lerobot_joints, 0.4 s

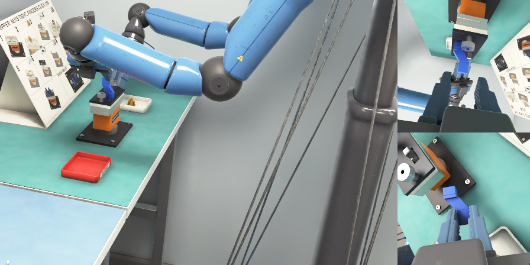R joints 7 20 75 37 -94 -61, 574 -140 955, 8 60 -80, 86 -45 -25, 17. L joints 5 21 85 54 -103 100, 559 83 1058, 1 -79 -62, 100 1 0, 34. Torso joints 805. Base. Camera 120 1462 1541, 11 -91 -39, -98 -17 12
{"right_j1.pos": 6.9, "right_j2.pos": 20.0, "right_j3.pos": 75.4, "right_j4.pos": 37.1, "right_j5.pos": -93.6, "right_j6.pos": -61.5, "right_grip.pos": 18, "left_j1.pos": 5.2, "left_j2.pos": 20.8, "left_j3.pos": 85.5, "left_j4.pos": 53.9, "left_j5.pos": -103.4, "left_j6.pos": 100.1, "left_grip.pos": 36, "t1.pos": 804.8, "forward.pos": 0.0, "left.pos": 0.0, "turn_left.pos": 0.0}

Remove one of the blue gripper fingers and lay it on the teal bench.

{"right_j1.pos": 6.4, "right_j2.pos": 20.0, "right_j3.pos": 67.2, "right_j4.pos": 34.9, "right_j5.pos": -85.6, "right_j6.pos": -88.3, "right_grip.pos": 1, "left_j1.pos": 5.2, "left_j2.pos": 20.8, "left_j3.pos": 85.4, "left_j4.pos": 53.9, "left_j5.pos": -103.4, "left_j6.pos": 100.1, "left_grip.pos": 36, "t1.pos": 804.9, "forward.pos": 0.0, "left.pos": -0.1, "turn_left.pos": 0.0}
